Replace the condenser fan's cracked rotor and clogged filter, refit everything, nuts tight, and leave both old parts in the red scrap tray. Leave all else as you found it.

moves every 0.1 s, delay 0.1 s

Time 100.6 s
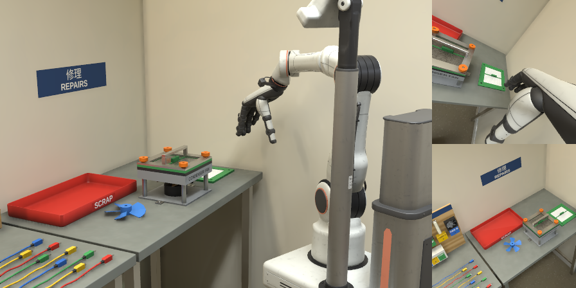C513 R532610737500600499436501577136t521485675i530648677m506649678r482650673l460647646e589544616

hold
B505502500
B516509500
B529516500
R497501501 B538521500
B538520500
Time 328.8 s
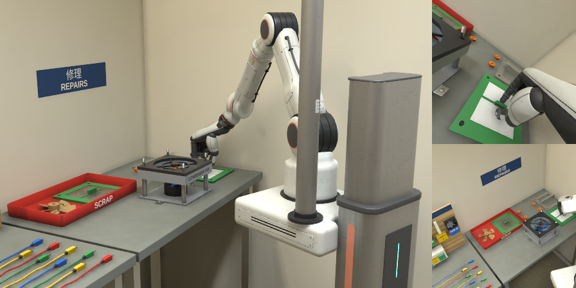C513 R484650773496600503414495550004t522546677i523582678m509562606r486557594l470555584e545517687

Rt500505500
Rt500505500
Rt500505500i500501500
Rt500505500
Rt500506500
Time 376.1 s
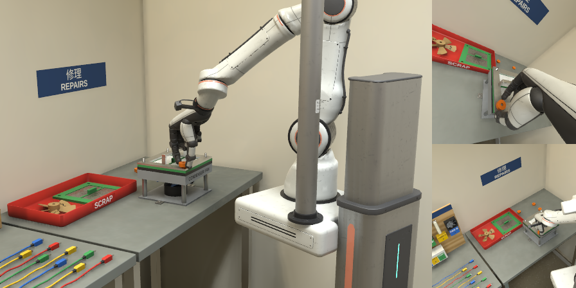C513 R471621686500600500442500581018t521539677i521596678m509562605r486557594l470555584e576499632

Rt500504500
Rt500504500i500495500
Rt500504500i500495500
Rt500504500i500495500
Rt500504499i500496499
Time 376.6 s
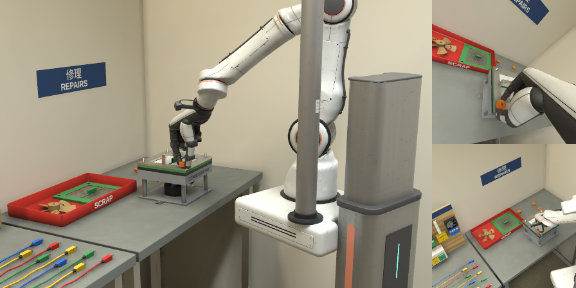C513 R471621686500600500442500581011t521544677i522590679m509562605r486557594l470555584e576499632

Rt501516495i502484495m500500497r500501497l500501498
Rt503529489i505472489m500499495r500500496l501501496
R501500500500501500500t504533487i506467487m500500495r500500496
R500500500499510500500t503533487i506467487m500500495r500500496l501501496
R500499500499521500500t503533488m500500495r500500496l501501497
R500500500500534500500m500500496r500501496l500501497
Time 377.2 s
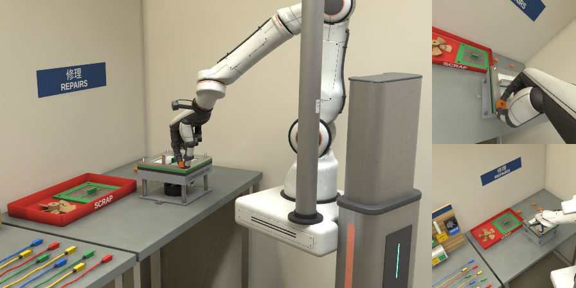C513 R471621686500600499450500587007t520546676i523589678m509562599r486557588l470557579e575499633

R499500501500542500500t505533488m500500496r500501496l500501497
R499499501500539499500m500500496r500501496l500501497
R500500501500531499500
R500500501499528499500t510534487m500500496r499501497l500501497
R501499501499527499500
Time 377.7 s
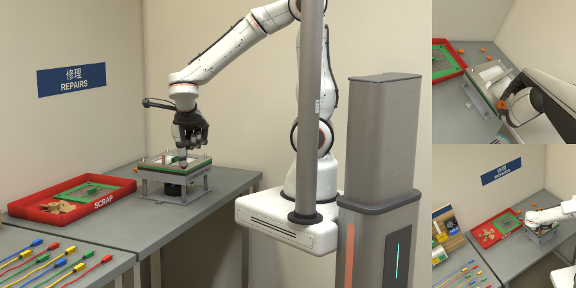C513 R471621686499600500513500599007t517546676i524588678m509562593r486558583l470558575e559499637

R500499501499527499500m500501497r499502498l500501498
R500499501499526499500
R499499501500526500500
R499499501500526500500t509534487i504469487m500501499r500502498
R500499501499524500500
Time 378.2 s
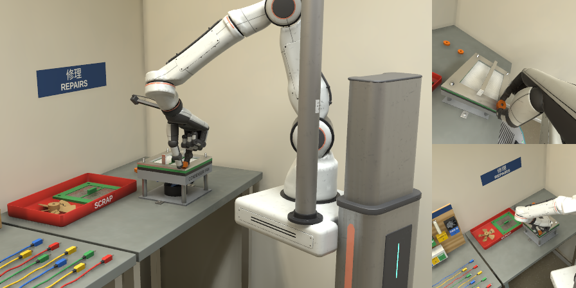C513 R471621686500600501559500581008t519546676i524588678m509563589r486560580l469559573e544501640

R500499501499521500500
R500499501499513500500
hold
Rt510534487
R500499501500500500500
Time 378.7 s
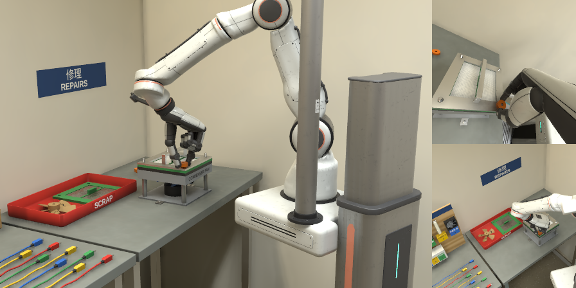C513 R471621686500600500577500563008t519546676i524588678m509564589r486561579l469560572e536504642

hold
Rt509527491i503474491
Rt503511497i500490497
R500498501t500499500i500501500
Rt500499500
Rt500498500i500501500
Rt500498500i500501500
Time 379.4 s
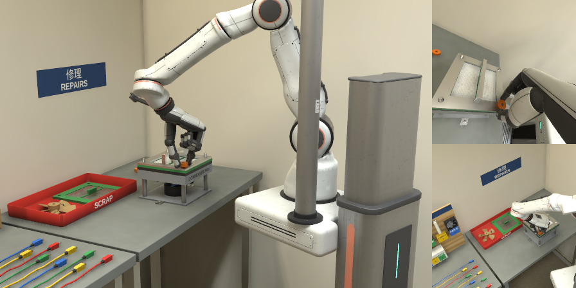C513 R471620686500600500577500563012t519544676i524591678m509564589r486561579l469560572e536504643

Rt501494500i500504500m500499502r500499501l500499501
R501498500t502489500i499511499m500499508r500498506l501497504
R501496500t502489500i499511500m500499508r500498505l500498504
R501488501500497500500i498507500m500500509r500498509l501498508
R499479503500493500500m500500508l500499505
